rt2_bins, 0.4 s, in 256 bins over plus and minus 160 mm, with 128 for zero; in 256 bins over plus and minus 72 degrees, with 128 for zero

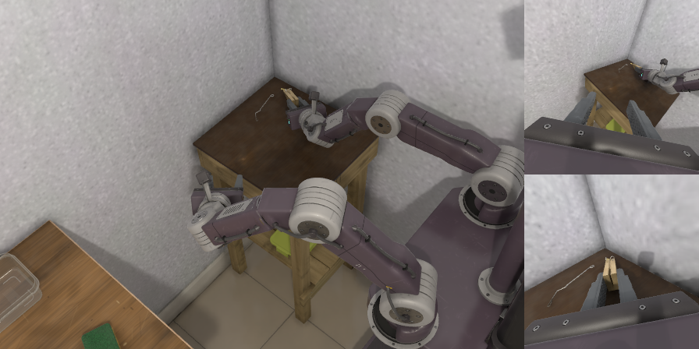R 736 -262 787, 79 -48 -38, -52 -85 0, 21. L 564 198 977, 56 -66 -50, -76 -64 0, 60. Camera -143 733 2053, 47 -43 -77, -74 -66 -8

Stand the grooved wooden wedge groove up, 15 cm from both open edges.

0 118 137 127 128 128 111 255 128 128 128 128 128 128 116
